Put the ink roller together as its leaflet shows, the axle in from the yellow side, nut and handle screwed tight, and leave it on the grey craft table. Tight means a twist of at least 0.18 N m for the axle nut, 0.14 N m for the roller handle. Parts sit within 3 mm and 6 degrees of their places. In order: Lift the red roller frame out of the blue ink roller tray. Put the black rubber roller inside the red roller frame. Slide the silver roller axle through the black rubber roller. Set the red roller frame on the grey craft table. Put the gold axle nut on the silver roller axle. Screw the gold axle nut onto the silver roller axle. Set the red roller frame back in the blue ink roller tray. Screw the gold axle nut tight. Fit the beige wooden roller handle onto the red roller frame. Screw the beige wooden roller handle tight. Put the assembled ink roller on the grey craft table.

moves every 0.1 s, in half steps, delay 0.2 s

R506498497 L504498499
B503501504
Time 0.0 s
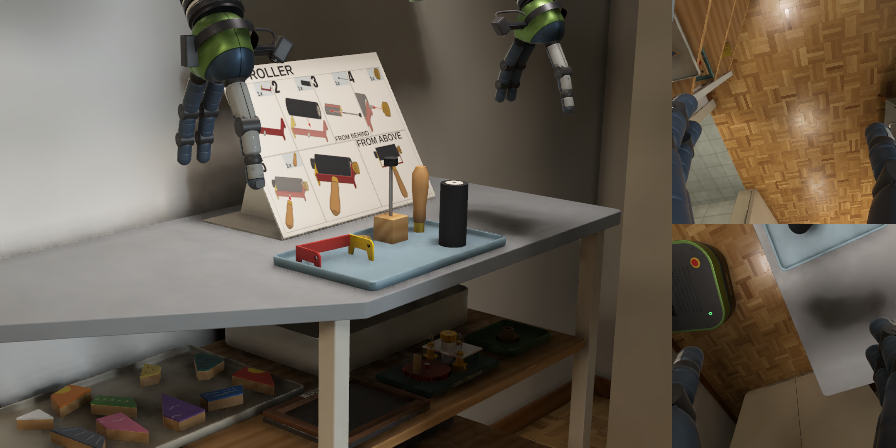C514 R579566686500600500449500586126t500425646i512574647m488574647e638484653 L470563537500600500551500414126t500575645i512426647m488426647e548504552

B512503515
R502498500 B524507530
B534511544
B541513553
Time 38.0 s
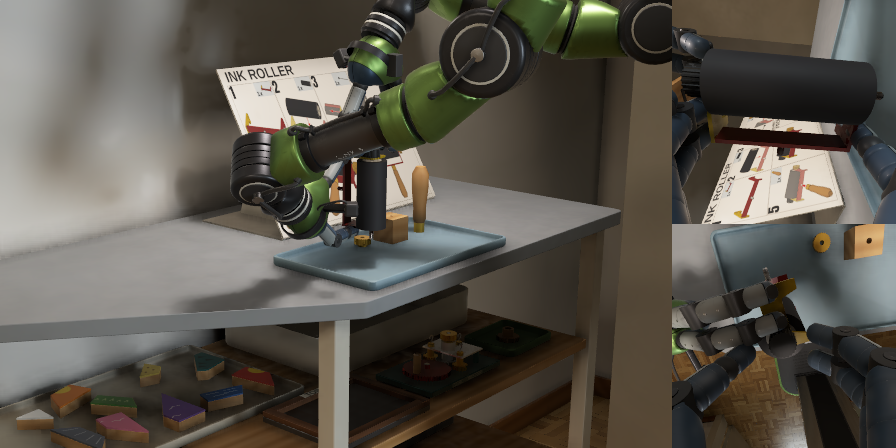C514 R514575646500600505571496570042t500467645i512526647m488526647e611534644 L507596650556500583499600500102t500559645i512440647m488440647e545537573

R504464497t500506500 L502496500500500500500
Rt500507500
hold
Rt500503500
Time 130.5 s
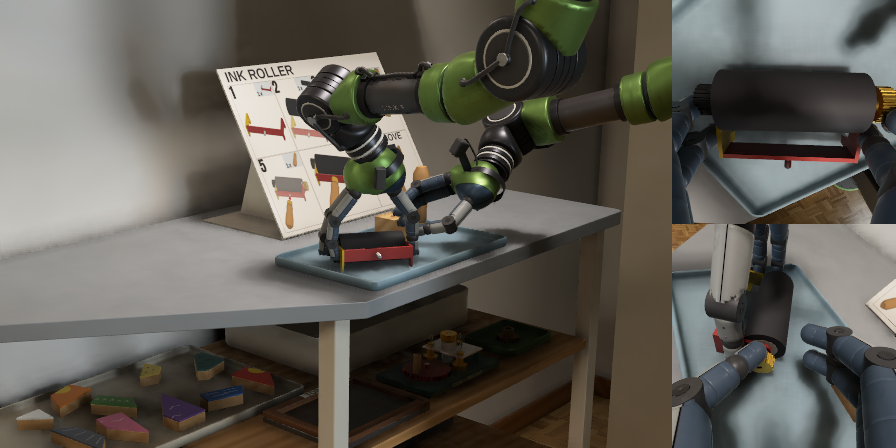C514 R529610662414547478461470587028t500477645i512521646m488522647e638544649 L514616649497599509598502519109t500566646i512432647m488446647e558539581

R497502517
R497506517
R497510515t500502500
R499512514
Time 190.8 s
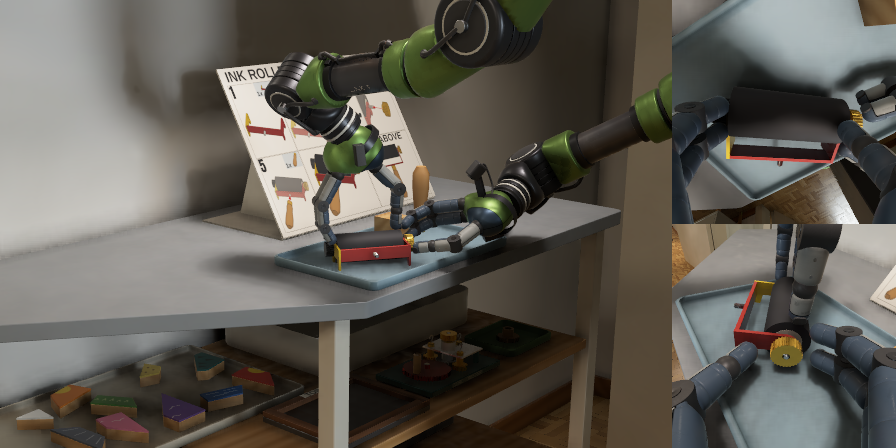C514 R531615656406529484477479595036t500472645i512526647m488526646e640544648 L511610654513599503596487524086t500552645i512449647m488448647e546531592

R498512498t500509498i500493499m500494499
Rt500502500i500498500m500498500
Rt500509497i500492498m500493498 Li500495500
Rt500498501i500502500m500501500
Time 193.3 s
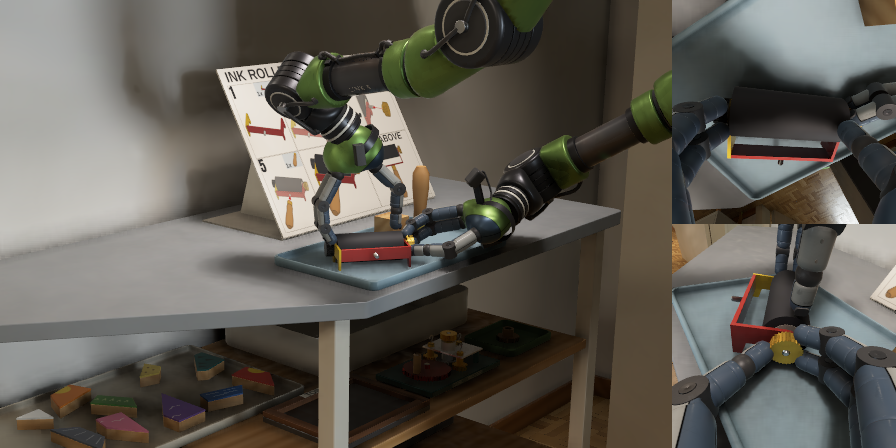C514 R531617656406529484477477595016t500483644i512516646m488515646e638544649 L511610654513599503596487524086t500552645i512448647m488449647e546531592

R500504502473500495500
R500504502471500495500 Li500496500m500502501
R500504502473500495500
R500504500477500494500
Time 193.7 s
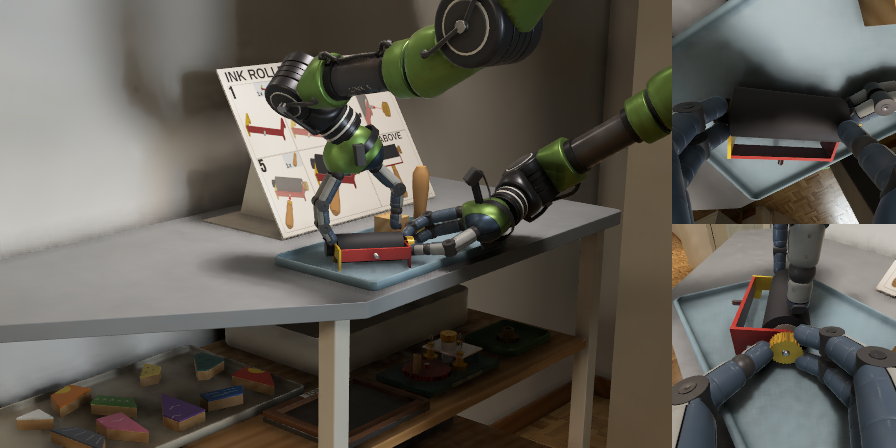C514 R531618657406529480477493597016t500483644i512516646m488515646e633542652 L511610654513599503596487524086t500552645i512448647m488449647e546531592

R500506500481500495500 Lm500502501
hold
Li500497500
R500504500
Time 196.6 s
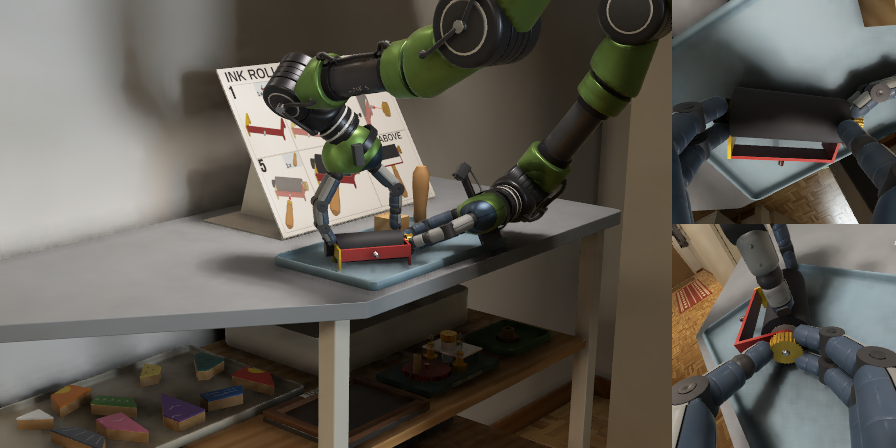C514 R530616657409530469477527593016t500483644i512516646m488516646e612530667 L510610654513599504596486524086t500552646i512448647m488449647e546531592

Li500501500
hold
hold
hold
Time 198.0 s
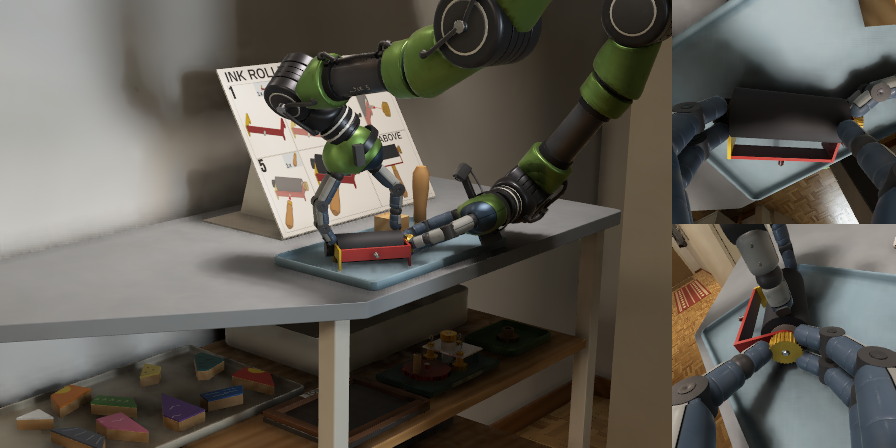C514 R531617657409529470478527594019t500481645i512517646m488517647e614531667 L510610654513599503596486524086t500552646i512448646m488449646e546531592

Rt500497500m500503500 Li500503501m500501501
Rt500499499i500504500 Lt500501500
hold
hold
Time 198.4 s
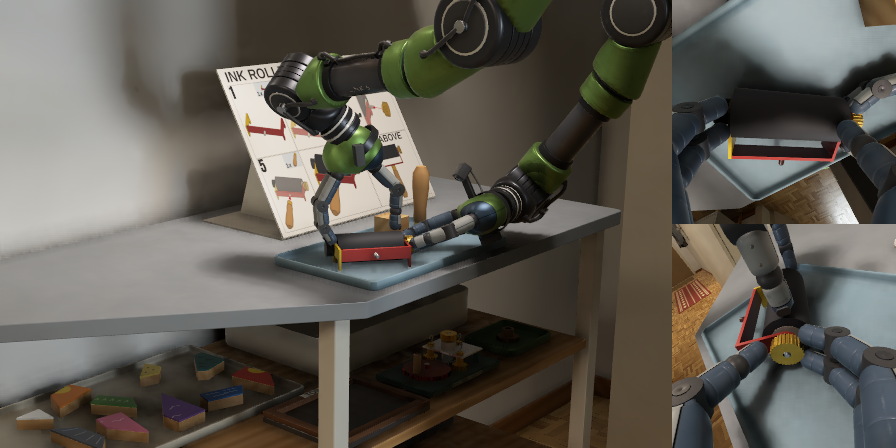C514 R530617657409530470478527594026t500478645i512520646m488521647e614531667 L510610654513599504596487524085t500552646i512449646m488450646e546531592

Ri500503501
R498502500506498501500t500500501e531524478
R500502500513498504500t500499501i500501501m500502500
R504500497521498506500
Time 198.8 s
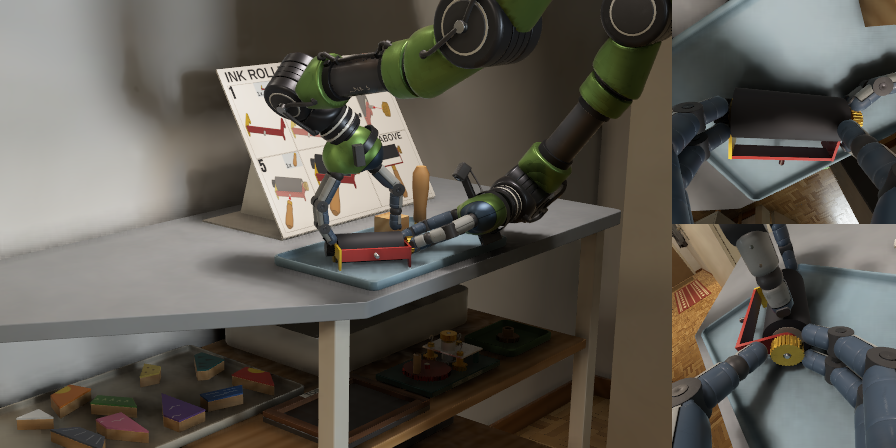C514 R530617657409530470477525594027t500478644i512523646m488521647e615531666 L510610654513599504596487524086t500552646i512449646m488450646e546531592

R504498497528500509500t500499501 Lm500500502
R504500497534502510500t500499501
R502502500539502511500t500499501
R502502498541502511500t500499500 Lm500499502
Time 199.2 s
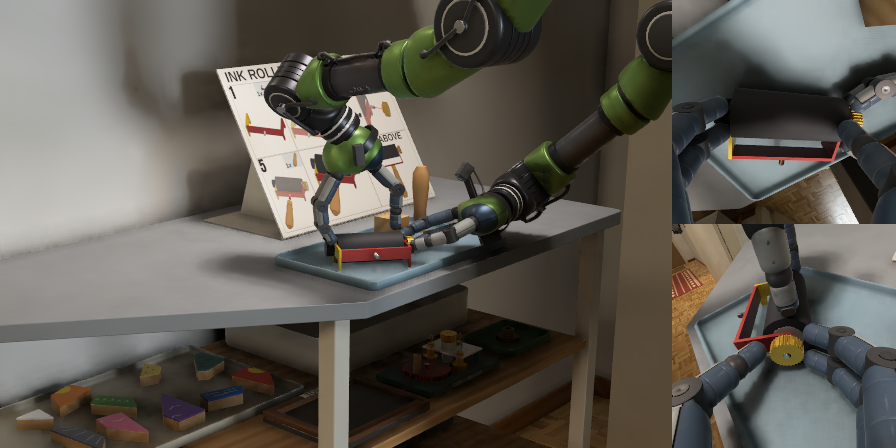C514 R531617657408530475476507597029t500477645i512523647m488523647e628540657 L510610654513599504596487524086t500552646i512449646m488450647e546531592

R500502498541502511500t500499500 Lm500499501
R500502498538500509500 Li500502501
R500500500530500507500
hold
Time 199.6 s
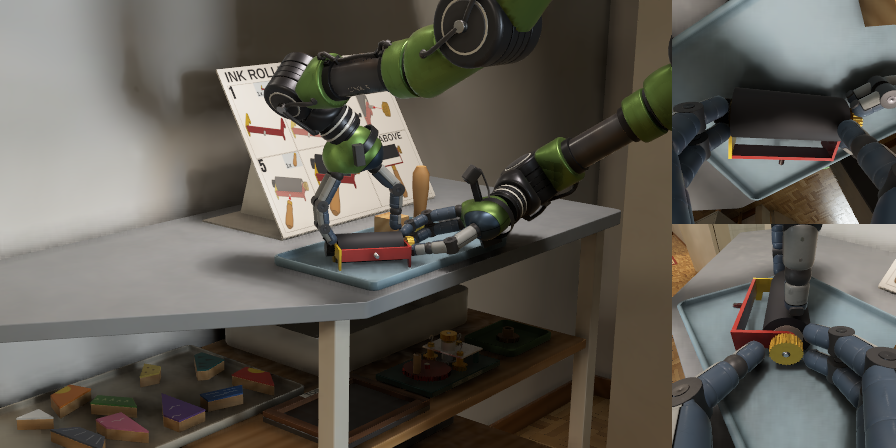C514 R531617657406529482476484596030t500476645i512523647m488523647e636543650 L510610654513599503596487524086t500552646i512449647m488450647e546531592

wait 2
L507516495t500502500i500500501m500496501
L507512495t500505500i500497501m500492501
L507508495i500496501m500491501
L505504495i500495501m500491501
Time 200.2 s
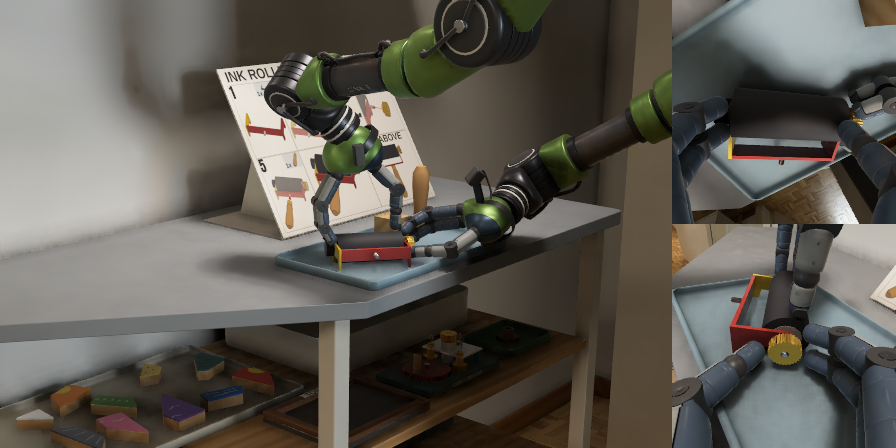C514 R531617657406529484477477595030t500476645i512523647m488523647e638544649 L510610654513599504596486524087t500553646i512449647m488449647e546531592

L501502494502504489500m500491500
L496502491503508485500i500496500m500491499
L494502491503510483500i500496500
L494502489503510483500
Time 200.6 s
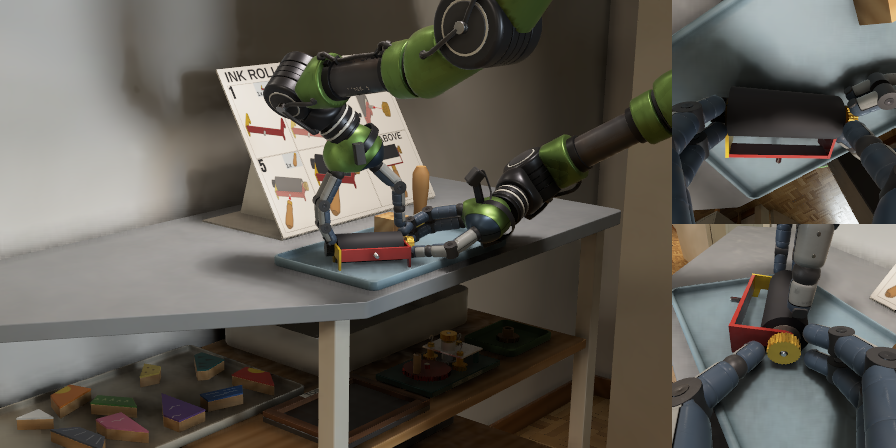C514 R531617657406529484477477595030t500476645i512523647m488523647e638544649 L511609654516599504596484523094t500557646i512446648m488446648e544530592

Li500495500m500494499
Li500495499m500500499
Li500498499m500503500
L504498497m500504500
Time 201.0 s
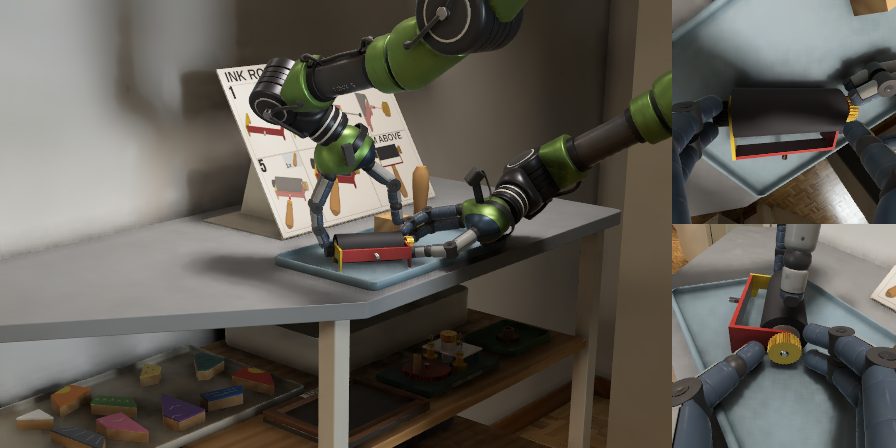C514 R530617657406529484477477595030t500476645i512523647m488523647e639544649 L510610653523597504596476517099t500557646i512443648m488438647e540526594

Rt500499500 Li500501499m500505500
Lm500506500
hold
L504500499i500501500m500505501
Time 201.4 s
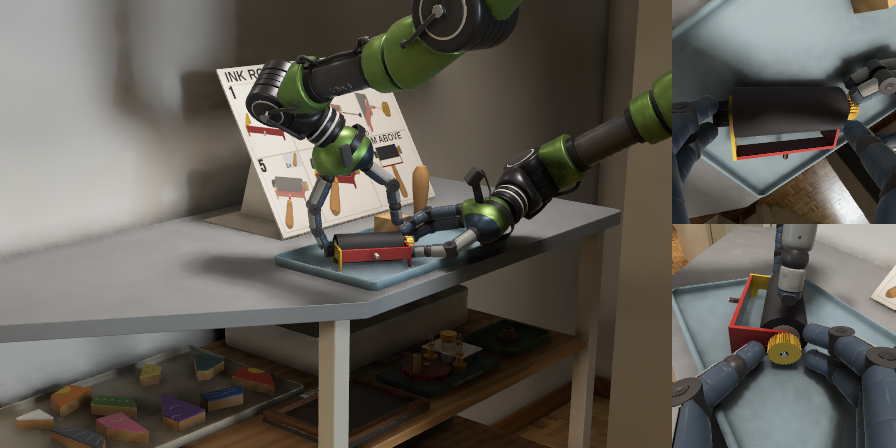C514 R530617657406529484477477595031t500476645i512523647m488523647e639544649 L510609653524597504595476517099t500557646i512442646m488441646e540526594

L506506499i500502500
L508510501m500505501
Li500502500
hold
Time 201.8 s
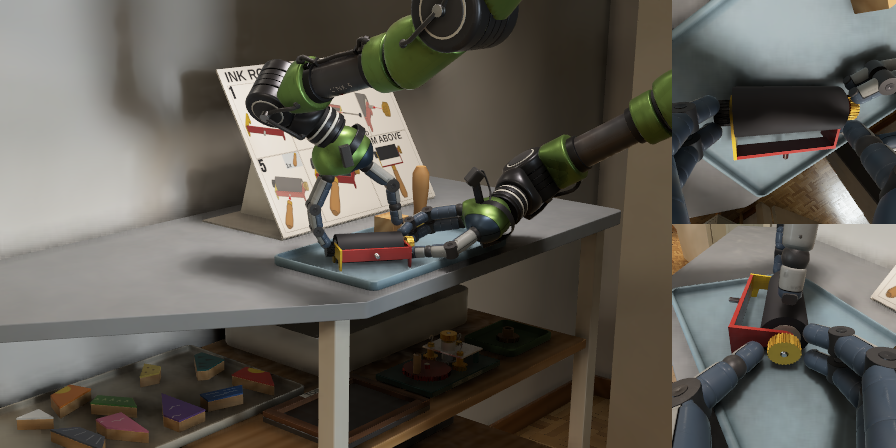C514 R531617657406529484477477595031t500475645i512523647m488523647e639544649 L510610653524597504595476517097t500557646i512443646m488443646e540526595

hold
L508508499i500502501
L510512498m500505502
L512516498i500502501
L514518499
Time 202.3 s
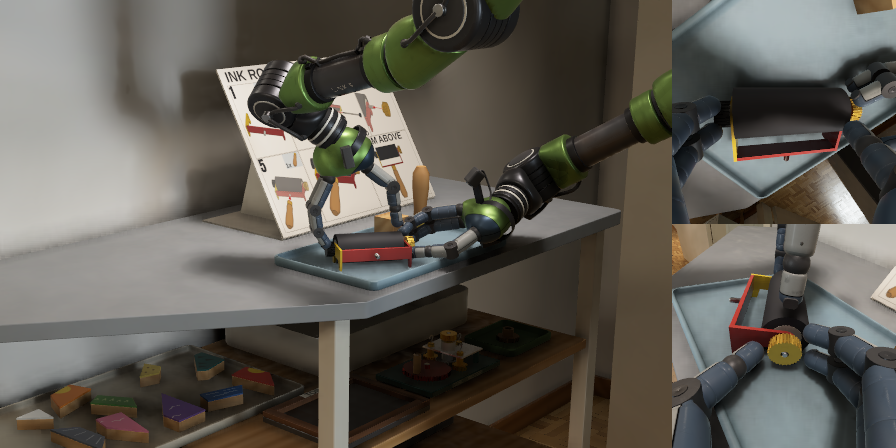C514 R531617657406529484477477595031t500475645i512523647m488523647e638544649 L510610653523597504596477518096t500557646i512444646m488443646e540526595

L514520499
R500500500 L514520498
L511516496i500502501m500511503
Rt500500501 L511512496m500513503
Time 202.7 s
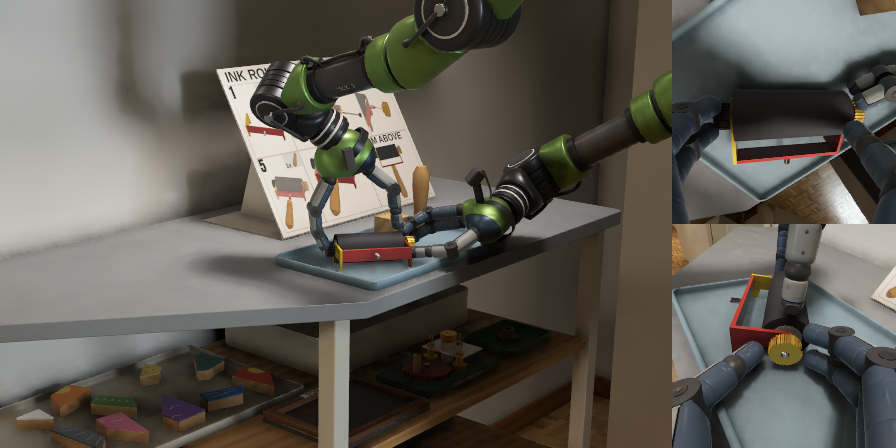C514 R531617657406529484476477595031t500475645i512523647m488523647e639544649 L510612653522597504596478517099t500557646i512444647m488438646e539525596

L513514496t500499500m500515502
Rt500501501 L516516497i500501500m500516502
L516518497m500518502
Lm500519502
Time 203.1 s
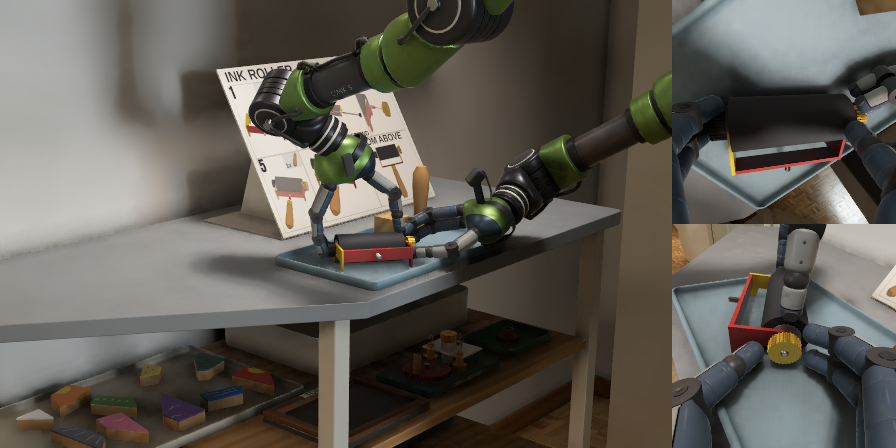C514 R531617657406529483476477594030t500476646i512523647m488523647e639544649 L510613653524597505596476517100t500558645i512445647m488437646e538524597

Rt500499500 Lt500498501m500520502
Li500499500m500521502
Lt500497501m500523501
Lm500524501
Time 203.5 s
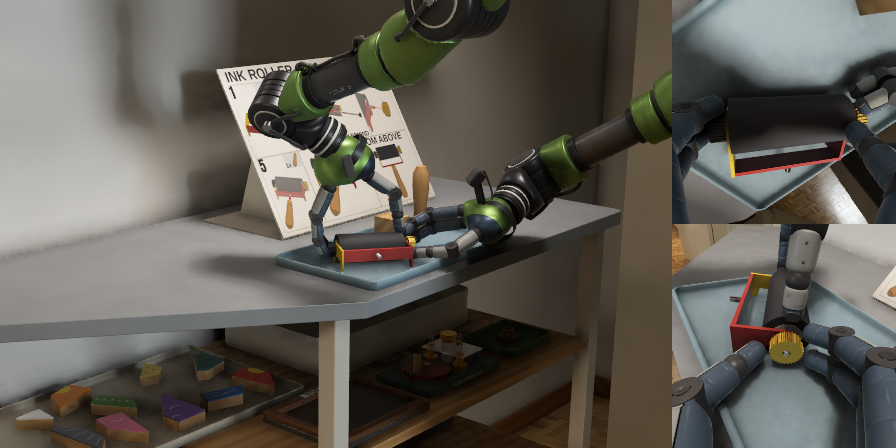C514 R531617657406529483476477594030t500476645i512523647m488523647e639544649 L510613654525597505595475517100t500559645i512446647m488438646e537523597

L515516495t500496501i500499499m500525501
L515518495m500526501
Rt500498501 L517522495i500498499m500527501
L518524497t500495502m500528501
L518524497t500494502m500528501
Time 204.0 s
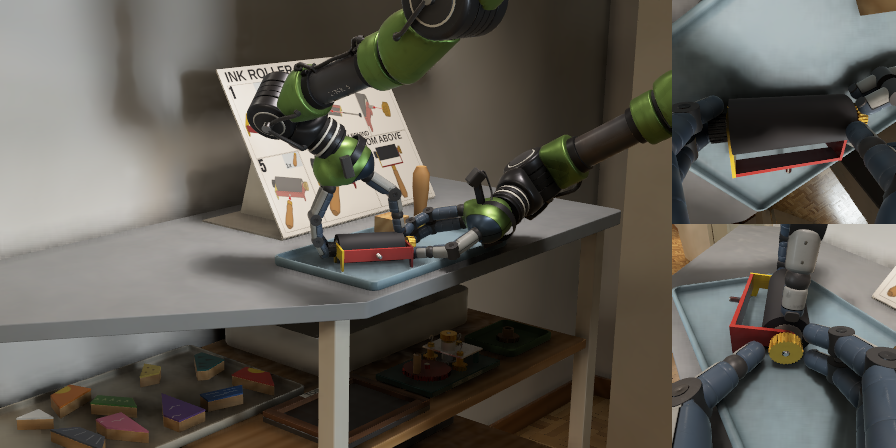C514 R531617657406529483476477594030t500476645i512523647m488523647e639544649 L510614654525597505595474517100t500559644i512445646m488439645e537523597

L520526496m500529501
Lt500492502m500530501
hold
Rt500497501 Lt500491503i500499501m500531502
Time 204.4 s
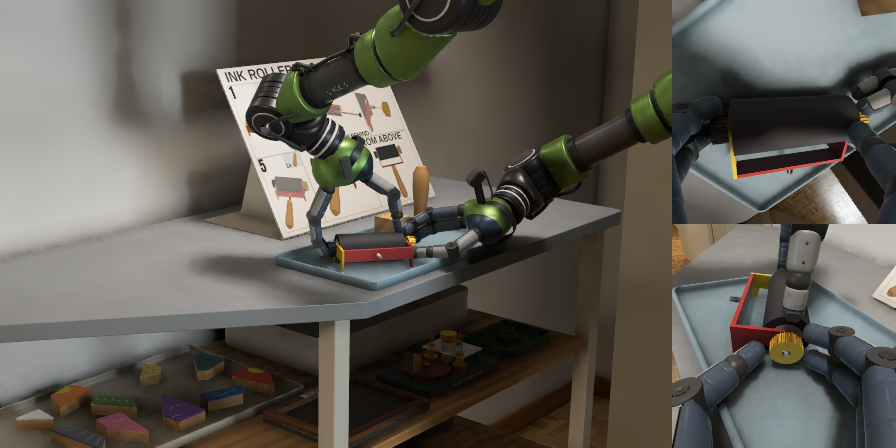C514 R531617657406529483476477594030t500476645i512523647m488523647e639544649 L510614654526597505595474517101t500560645i512444646m488440645e535521598

L520526496t500490503m500532502
Lt500489503
Lm500533501
Rt500496501 Lt500488503i500501500m500534501
Lt500487503m500535501
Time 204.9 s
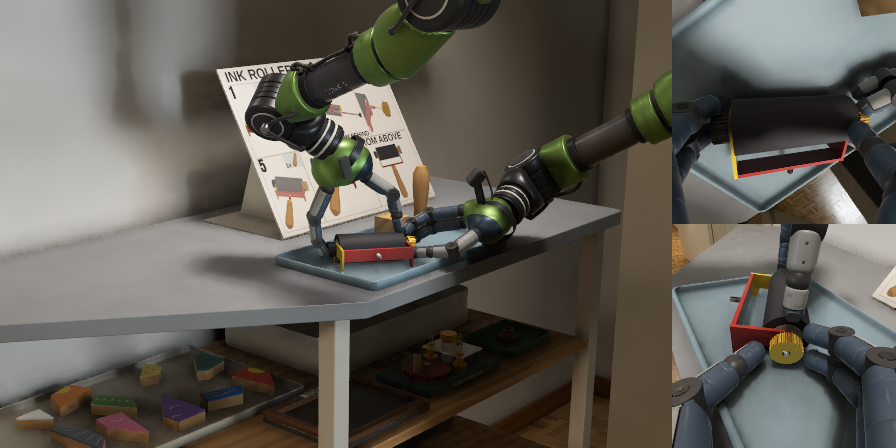C514 R531617657406529483476477594030t500476645i512523647m488523647e638544649 L510614654526596505595473517101t500560645i512443647m488440646e535520599

hold
L522528496t500486502m500536500
Lt500485502m500537500
Rt500502501i500495500m500495500 Li500501500
R498498500498498500500t500504500m500494500 Lt500484502m500538500
R498500500498496500500t500505500i500495500 Lm500539500
Rt500506500i500494500m500494500 Lt500483502m500540500
R498498502i500499500m500499500
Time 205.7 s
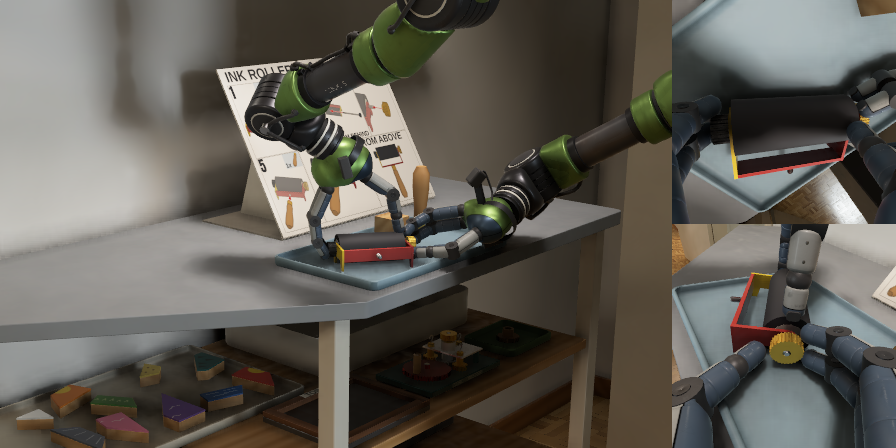C514 R531617656406529482475478594024t500478646i512519647m488519647e638544649 L510614654526596505595473517100t500560645i512444647m488440646e535520599

Rt500505500 Li500501499m500541499
Rt500504498i500496498m500495498 Lt500482502m500542499
Rt500513495i500488496m500487495 Lm500543499
Rt500520490i500482493m500480492 Lt500481502
Rt500522490i500481493m500479492 Lm500544498
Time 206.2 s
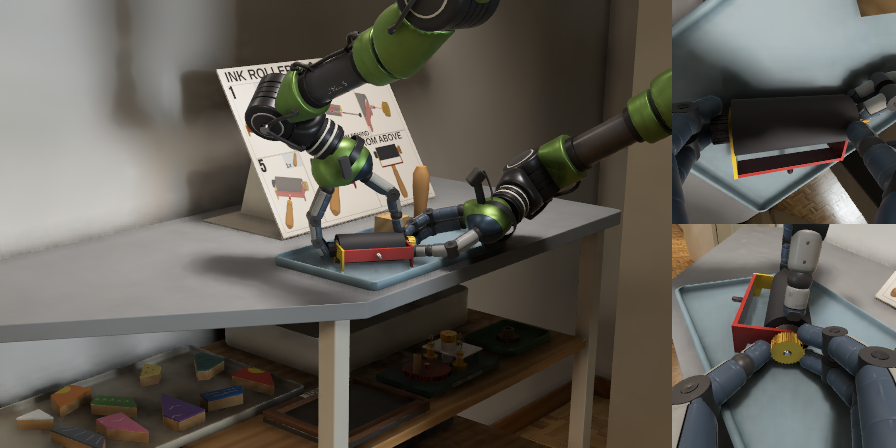C514 R531617657406529481474478594017t500483645i512517646m488518647e637544650 L510614654526596505595474517100t500559645i512445646m488440646e535520599

Rt500521490 Lt500480502
Li500500501
R500498500498500500500 Lt500479502i500499501
R500500500492500499500i500483493 Lm500544498
R498498502483500497500 Lt500478502
R498498502477500494500
R498498502470500493500 Lt500477502m500545498
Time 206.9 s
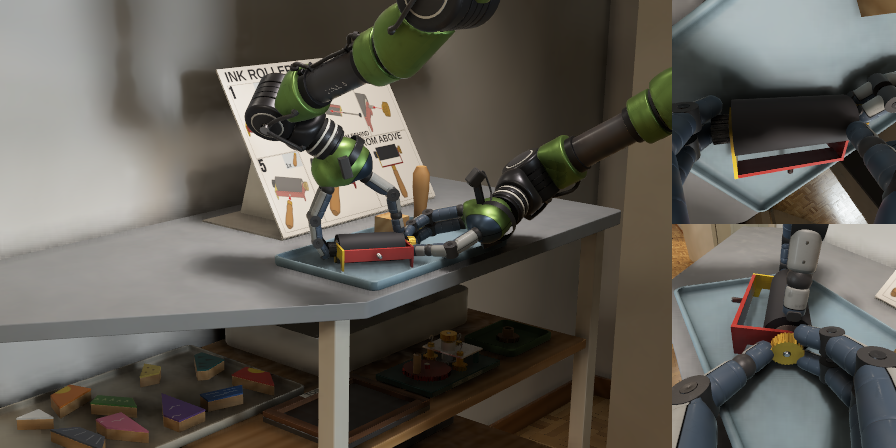C514 R531618657406529481474480595016t500484644i512516646m488517647e636543651 L510614654526596505595474517100t500559645i512444647m488440646e535520599

R498498502466500494500
R498498502466500494500
R498498502468500494500 Lt500476502
R498500502470500493500 Lm500545497
